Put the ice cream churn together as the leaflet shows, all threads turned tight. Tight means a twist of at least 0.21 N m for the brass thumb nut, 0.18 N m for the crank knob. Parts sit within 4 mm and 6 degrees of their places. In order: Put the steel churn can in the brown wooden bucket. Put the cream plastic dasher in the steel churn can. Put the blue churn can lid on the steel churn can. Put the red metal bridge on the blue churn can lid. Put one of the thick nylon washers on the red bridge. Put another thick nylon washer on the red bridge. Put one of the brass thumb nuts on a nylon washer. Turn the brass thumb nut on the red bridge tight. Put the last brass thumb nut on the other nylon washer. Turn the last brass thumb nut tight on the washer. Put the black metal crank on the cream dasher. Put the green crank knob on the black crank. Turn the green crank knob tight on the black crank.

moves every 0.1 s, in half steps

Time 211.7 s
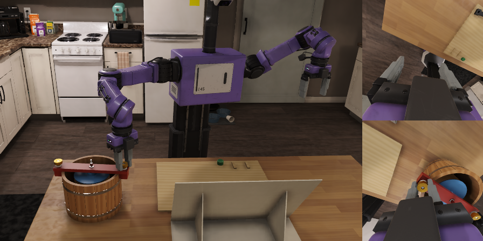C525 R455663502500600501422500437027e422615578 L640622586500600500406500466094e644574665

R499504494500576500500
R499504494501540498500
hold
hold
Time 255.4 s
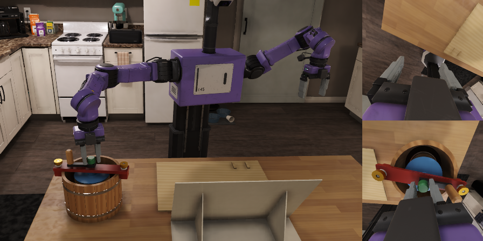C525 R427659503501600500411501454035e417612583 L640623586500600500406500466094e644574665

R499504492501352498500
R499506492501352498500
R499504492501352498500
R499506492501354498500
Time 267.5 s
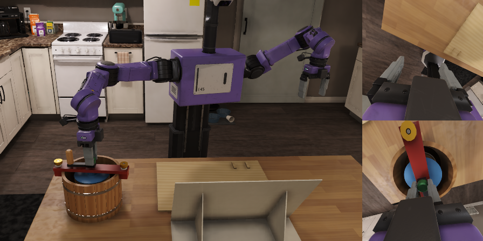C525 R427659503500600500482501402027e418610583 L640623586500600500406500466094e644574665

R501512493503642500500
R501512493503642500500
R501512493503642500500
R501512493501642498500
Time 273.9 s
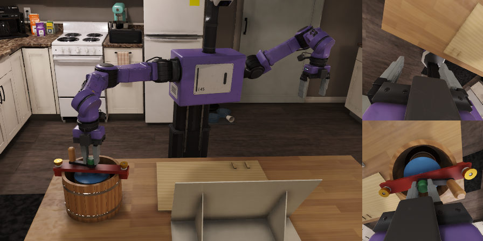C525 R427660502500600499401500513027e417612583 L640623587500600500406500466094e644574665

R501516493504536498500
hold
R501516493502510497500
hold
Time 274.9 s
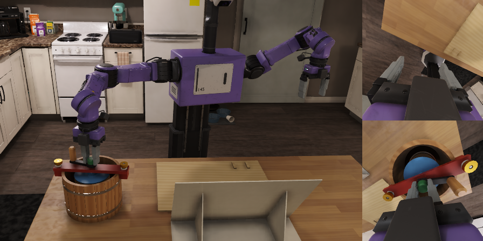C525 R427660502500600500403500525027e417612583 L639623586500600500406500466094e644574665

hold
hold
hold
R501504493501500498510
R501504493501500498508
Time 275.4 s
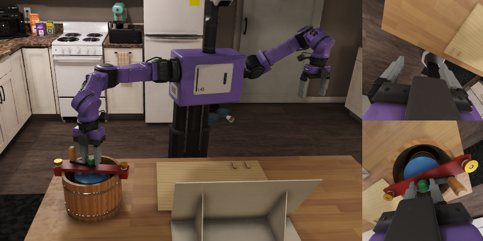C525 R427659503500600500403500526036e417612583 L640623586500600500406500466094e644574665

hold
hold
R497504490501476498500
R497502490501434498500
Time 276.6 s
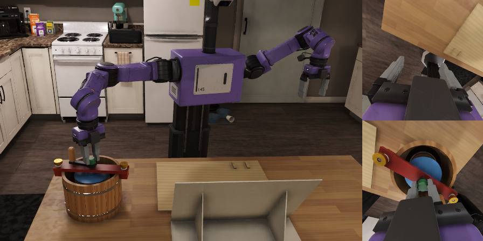C525 R427658503500600501426501433027e417610583 L640623586500600500406500466094e644574665

R501508493501504498493
R501516493501516498504
R501522493501532498500
R499526492501550498500
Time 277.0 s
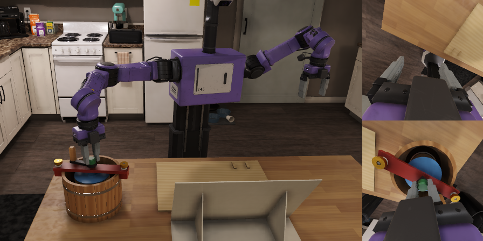C525 R427658502500600500419500441027e417611583 L640623587500600499406500466094e644574665

R499526492503562500500
R499526492504568498500
R499524494504570498500
R499522494504570498500
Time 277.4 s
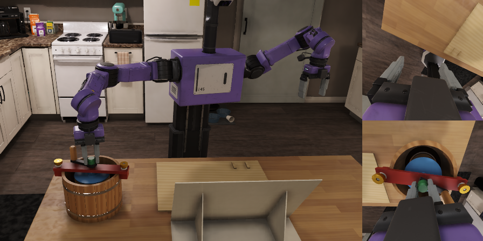C525 R427659502500600499403500475028e417611583 L640623586500600500406500466094e644574665

R499520494504570498500
R499518494504570498500
R501516493501564498500
R501516493501552498500
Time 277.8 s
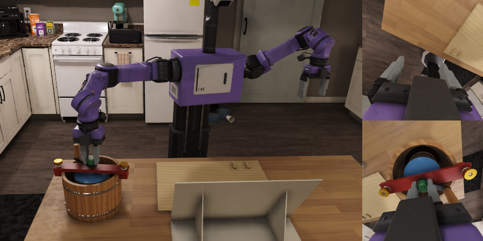C525 R427659502500600499401500513027e417611583 L640623586500600500406500466094e644574665

R501516493501536498500
R501516493502522497500
hold
hold
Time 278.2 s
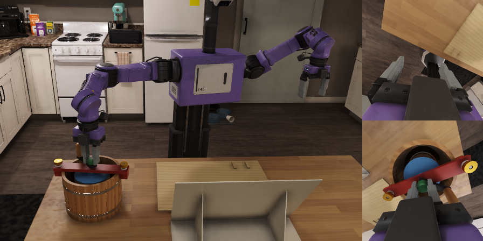C525 R427659502500600499403500525027e417612583 L640623586500600500406500466094e644574665

hold
R501512493504498498500
R501508493504490498500
R501508493504464498500
R501508493501434498500
R501508493501414498500
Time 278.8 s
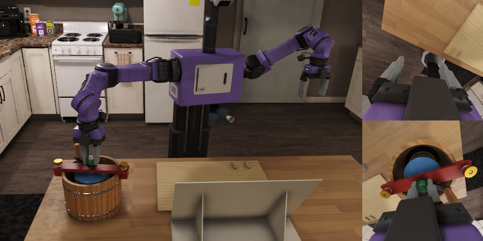C525 R427659502500600500400500509027e417611583 L640623586500600500406500466094e644574665

R501508493501410498500
R501508493501426498500
R501508493501450498500
R501508493501472498500
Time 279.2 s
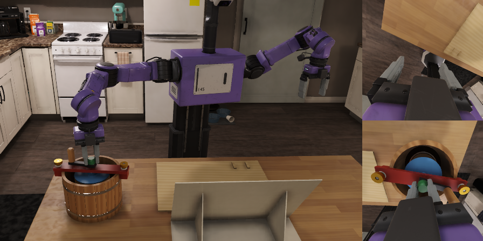C525 R427659502500600500406500465027e417611583 L640623586500600500406500466094e644574665

hold
hold
hold
R501508493503498500510
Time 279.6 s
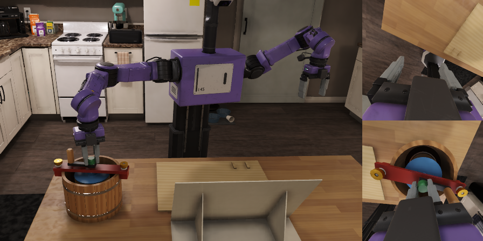C525 R427659502500600500408500460027e417611583 L640623586500600500406500466094e644574665

R501508493503498500508
hold
R499506492501500498500
hold
R499504492501494498500
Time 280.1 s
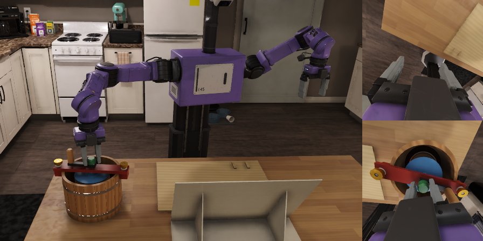C525 R427660503500600500409500459035e417611583 L640623586500600500406500466094e644574665

R499502492501486498500
R499498492501468498500e494492508
R499494492501454498486
R499496492501460498500
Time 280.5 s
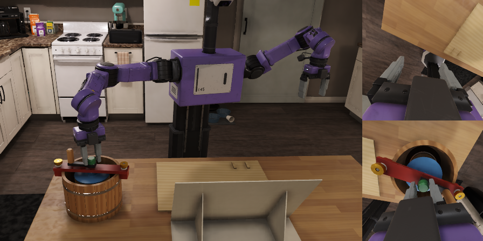C525 R428659503500600500416500446032e417611583 L640623586500600500406500466094e644575665

hold
hold
hold
R501510493501508498500
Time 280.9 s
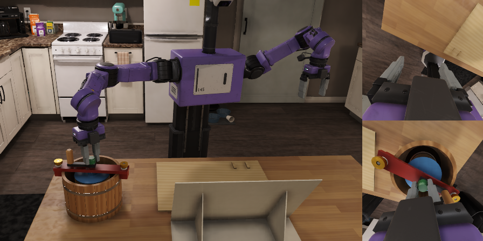C525 R427658503500600500421500438027e417611583 L639623586500600500406500466094e644575665

R499518492501518498490
R499522492501536498500
R499522492503548500500
R499522492503556500500
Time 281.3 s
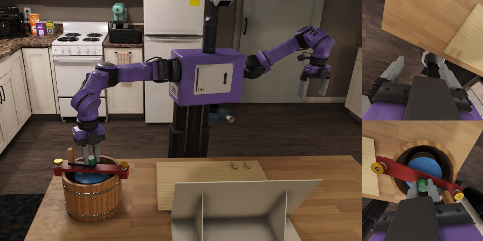C525 R427659503501600500412500452027e417611583 L640623587500600499406500466094e644574665

R499522492503556500500
R499522492503556500500
R498522493503556500500
R498522493503556500500
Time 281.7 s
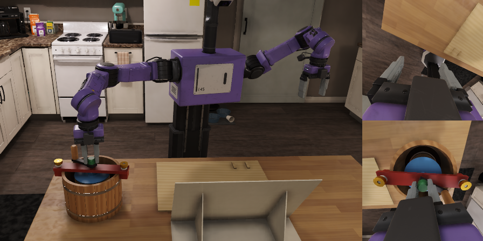C525 R427659502500600499402500483027e417611583 L640623587500600499406500466094e644575665

R498522493504554498500
R499522492504546498500
R499522492502536497500
R499522492504522498500
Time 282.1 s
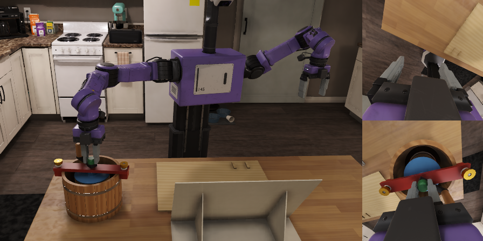C525 R427659502500600499400500510027e417612583 L640623587500600499406500466094e644575665

hold
R501522493504506498500
hold
hold
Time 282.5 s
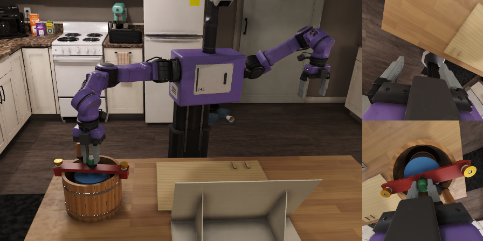C525 R427659503500600499401500514027e417612583 L640623587500600499406500466094e644575665

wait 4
R499514492
R499508492504498498500
R499508492504482498500
R501508493501466498500
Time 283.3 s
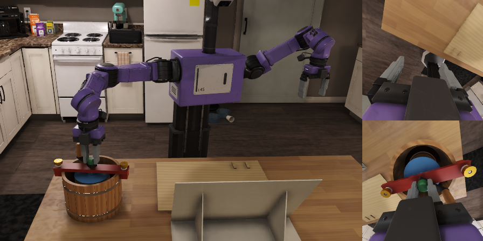C525 R427659502500600500401500512027e417612583 L640623586500600500406500466094e644575665

R501508493501454498500
R499508494501450498500
R501508493501448498500
R501508493501448498500
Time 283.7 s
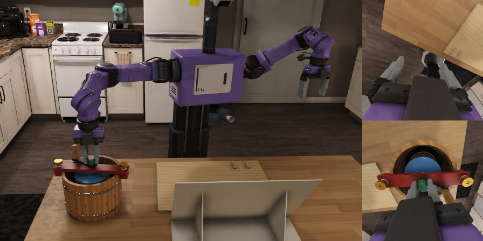C525 R427659503500600500401500485027e417611583 L640623586500600500406500466094e644575665

R501508493501448498500
R499508492501448498500
R499508492501456498500
R499508492503466500500
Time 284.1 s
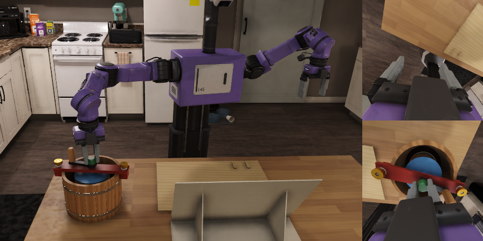C525 R427659503500600500410500457027e417611583 L640623586500600500406500466094e644575665

R499508492501478498500
hold
hold
hold
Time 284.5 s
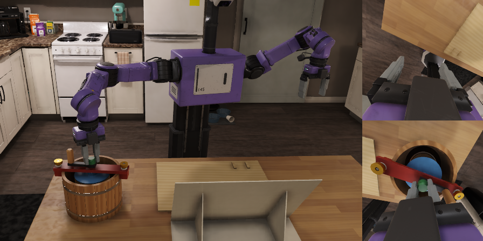C525 R427659503500600500414500449027e417611583 L640623586500600500406500466094e644575665

hold
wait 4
R499508492503500500513
hold
hold
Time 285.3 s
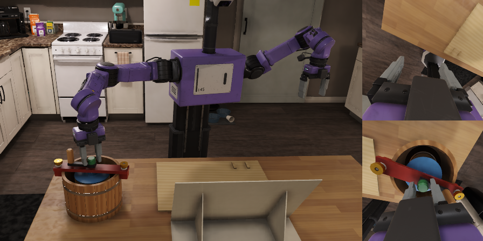C525 R427659503500600500414500449040e417611583 L640623586500600500406500466094e644575665

R499506492501498498500
R499496492
R499478492
R499452492
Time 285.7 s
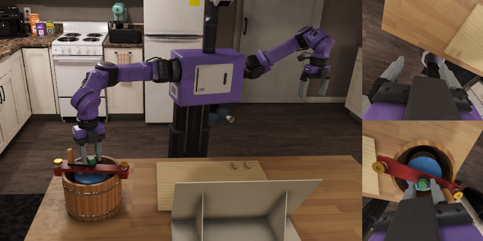C525 R427657503500600500414501448040e417610583 L640623586500600500406500466094e644575665

R499422492
R503402500501500498509
R508390516e494460513
R513396538501500498515e480470528
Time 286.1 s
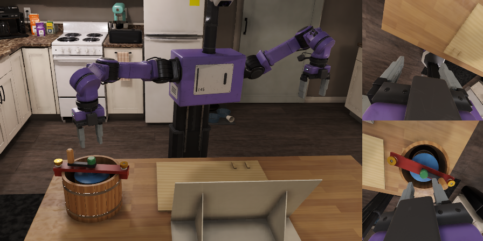C525 R428640505501600500414501448062e418606583 L640623586500600500406500466094e644575665

R518410558
R520432562500500500506
R517454552
R512474533503500500500
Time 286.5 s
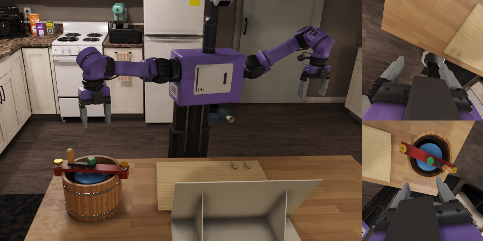C525 R431628515500600499414500449070e412605590 L640623586500600500406500466094e644574665

R506488515
hold
hold
hold
hold
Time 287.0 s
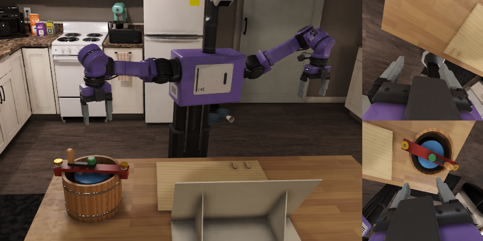C525 R432627517500600500414501448070e411605592 L640623586500600500406500466094e644574665

hold
hold
R500502490
R502502488
hold
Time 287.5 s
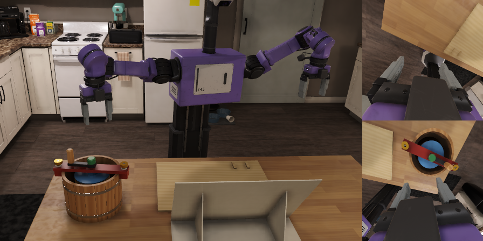C525 R432627517500600500414501448070e412605591 L640623586500600500406500466094e644574665

hold
hold
hold
hold
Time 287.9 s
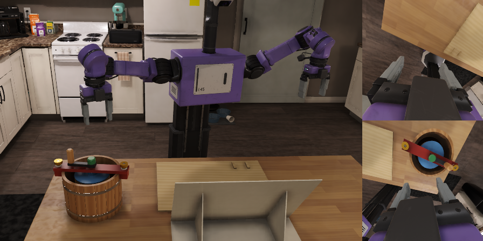C525 R432627517500600500414501448070e412605591 L640623586500600500406500466094e644574665

hold
hold
hold
hold
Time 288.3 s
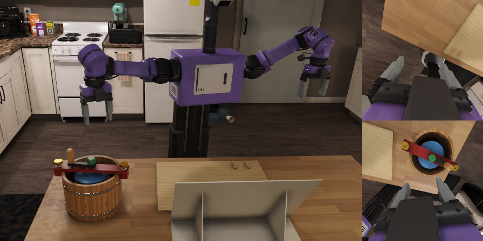C525 R432627517500600500414501448070e412605591 L640623586500600500406500466094e644574665

done
